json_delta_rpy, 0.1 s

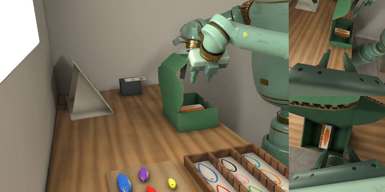R 462 -90 161, 30 19 -93, 37 -93 -7, 55. L 544 227 232, -3 -67 -74, -100 5 0, 40. Base. Camera 939 1110 466, -22 -93 -28, -97 25 -7

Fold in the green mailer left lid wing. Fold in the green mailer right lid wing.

{"right": {"position": {"x": -2.5, "y": -19.7, "z": 6.4}, "rotation": {"roll": 1.7, "pitch": -1.5, "yaw": 5.6}, "grip": 0.46}, "left": {"position": {"x": 2.6, "y": -3.3, "z": -0.3}, "rotation": {"roll": -0.3, "pitch": -0.1, "yaw": 0.4}}}
